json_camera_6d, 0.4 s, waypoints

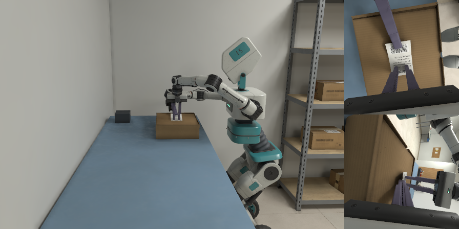R 25 -2 2115, 19 60 -77, 4 -79 -61, 0. L 30 23 2036, -2 94 34, 100 0 4, 23. Base. Camera 611, 0 -97 -24
{"right": {"position": [0.025, -0.002, 2.115], "rotation": [0.980, -0.090, 0.176, 0.037, -0.793, -0.608], "gripper": 0.000}, "left": {"position": [0.030, 0.023, 2.036], "rotation": [-0.041, -0.339, 0.940, 0.999, 0.002, 0.044], "gripper": 0.023}, "base": [0.000, 0.000, 0.000]}

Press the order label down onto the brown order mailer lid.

{"right": {"position": [0.026, -0.007, 2.112], "rotation": [0.980, -0.082, 0.181, 0.045, -0.793, -0.607], "gripper": 0.018}, "left": {"position": [0.030, 0.027, 2.036], "rotation": [-0.042, -0.339, 0.940, 0.999, -0.003, 0.043], "gripper": 0.023}, "base": [-0.001, 0.000, 0.000]}
